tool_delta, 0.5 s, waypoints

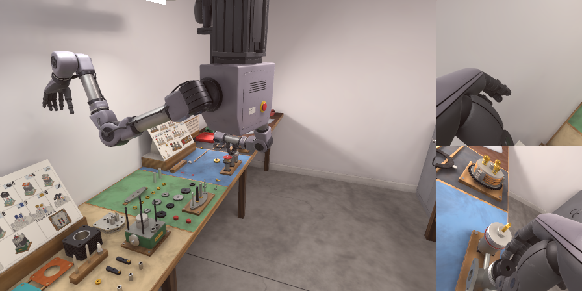R 92 680 1704, 0 100 0, 67 0 74, 22, tips 15 29 124, 22 65 125, 5 66 125, -12 43 56, -28 40 51. L -646 248 1106, 0 100 0, 80 0 -60, 96, tips 15 12 123, 26 -105 124, 5 -106 125, -16 -106 122, -40 -102 103. Base. Camera 1618, 0 35 94, 100 0 0

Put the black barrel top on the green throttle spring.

R500500500500500500504t500498500i500501500m500503500r500500500l500500500 B500500500
